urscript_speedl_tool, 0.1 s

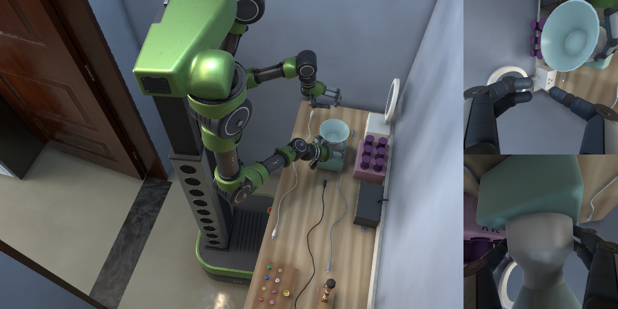R 283 1399 947, 47 60 64, -80 -1 60, 88, tips 0 -54 146, 12 54 147, -12 50 147. L 284 1230 1020, 71 67 -22, -64 74 20, 23, tips 0 20 129, 12 -19 131, -12 -19 131. Base. Camera 2318, -8 83 55, 100 10 0

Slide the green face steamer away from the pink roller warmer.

speedl(in_tool([-0.007, 0.044, 0.000, 0.09, -0.03, -0.02]), a=5) # right
rq_move(106) # right
set_thumb([0.000, 0.000, 0.000]) # right
set_index([0.000, 0.000, 0.000]) # right
set_middle([0.000, 0.000, 0.000]) # right
speedl(in_tool([0.000, 0.000, 0.000, 0.00, 0.00, 0.00]), a=5) # left
rq_move(209) # left
set_thumb([0.000, 0.000, 0.000]) # left
set_index([0.000, 0.000, 0.000]) # left
set_middle([0.000, 0.000, 0.000]) # left
set_base([0.000, 0.000, 0.00])
